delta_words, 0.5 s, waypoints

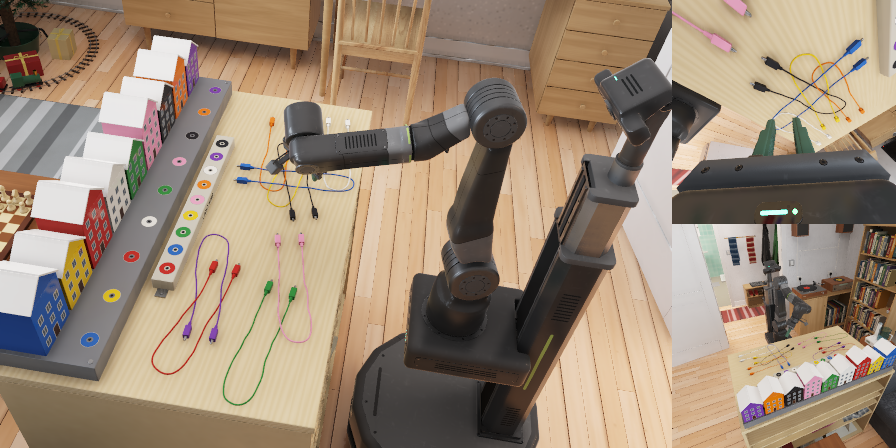R 14 968 1152, 9 90 43, -73 -24 65, 24. Base. Camera 1962, 5 70 71, 100 -7 0

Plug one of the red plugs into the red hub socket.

R left 134 down 2 near 155 tipaway 10 ccw 23 tipright 17 B500500500
